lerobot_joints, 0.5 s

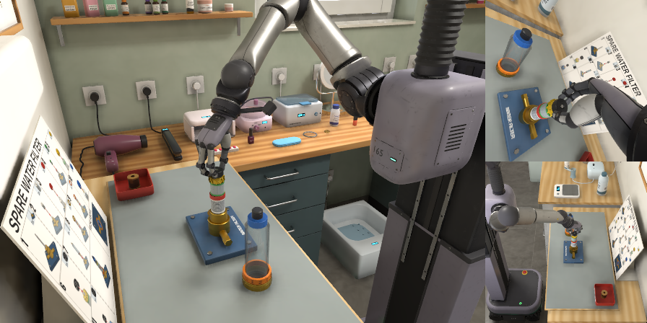R joints 159 39 18 122 -63 -23 17, 463 -125 188, -1 -1 -100, 85 53 -2, 21, tips 12 22 104, 21 55 105, 5 56 105, -8 35 47. Torso joints 790. Base. Camera 652 501 533, -33 -83 -45, -93 37 -1
{"j1.pos": 159.4, "j2.pos": 38.8, "j3.pos": 18.0, "j4.pos": 122.3, "j5.pos": -63.0, "j6.pos": -23.4, "j7.pos": 16.5, "grip.pos": 26, "thumb_x.pos": 12.3, "thumb_y.pos": 22.2, "thumb_z.pos": 104.1, "index_x.pos": 20.9, "index_y.pos": 55.1, "index_z.pos": 104.8, "middle_x.pos": 4.6, "middle_y.pos": 56.4, "middle_z.pos": 104.6, "ring_x.pos": -8.2, "ring_y.pos": 34.8, "ring_z.pos": 47.4, "t1.pos": 790.4, "forward.pos": 0.0, "left.pos": 0.0, "turn_left.pos": 0.0}

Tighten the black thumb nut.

{"j1.pos": 166.7, "j2.pos": -5.9, "j3.pos": 10.4, "j4.pos": 124.9, "j5.pos": -60.3, "j6.pos": -22.3, "j7.pos": 92.8, "grip.pos": 8, "thumb_x.pos": 15.7, "thumb_y.pos": 41.9, "thumb_z.pos": 97.9, "index_x.pos": 18.9, "index_y.pos": 47.1, "index_z.pos": 102.8, "middle_x.pos": 5.1, "middle_y.pos": 46.9, "middle_z.pos": 100.8, "ring_x.pos": -8.2, "ring_y.pos": 35.8, "ring_z.pos": 47.3, "t1.pos": 790.4, "forward.pos": -0.1, "left.pos": -0.1, "turn_left.pos": 0.0}
